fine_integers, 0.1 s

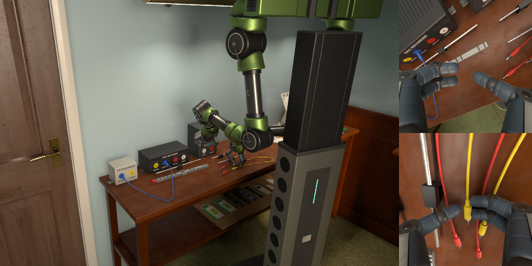R 394 43 4, 4 3 -100, -90 -42 -5, 14, tips 0 -16 129, 12 15 130, -12 15 130. L 378 253 159, 40 11 -91, -36 -90 -26, 21, tips 0 19 130, 12 -18 130, -12 -19 131. Base. Camera -979 873 820, 85 -37 -37, -39 -92 2
39391,4272,431,-26146,16607,-347,1354,0,-1600,12942,1152,1463,13049,-1152,1464,13026,37821,25346,15935,-28326,6072,-5569,2058,0,1944,12966,1151,-1797,13043,-1151,-1851,13056,0,0,0

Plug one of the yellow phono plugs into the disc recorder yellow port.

39451,4317,-130,-25886,17035,-338,1408,0,-1554,12940,1152,1514,13041,-1152,1417,13041,37825,25331,15925,-28325,6073,-5569,2094,0,1937,12972,1152,-1861,13018,-1151,-1906,13058,-9,7,-2
